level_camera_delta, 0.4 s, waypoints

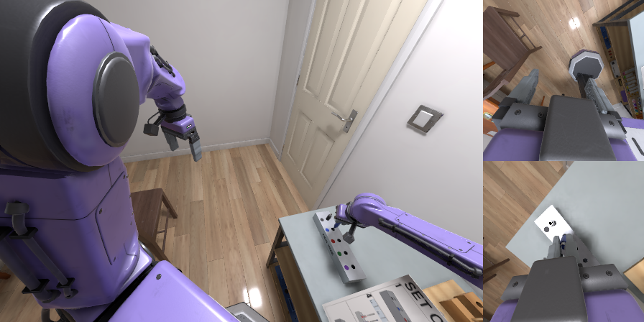R 406 624 319, 14 94 31, 92 -1 -39, 12. L -184 336 412, 0 100 0, 86 0 -51, 94. Base. Camera 758, 0 68 73, 100 0 0

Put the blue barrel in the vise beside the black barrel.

R500531500500500500488 L500500500 B500500500
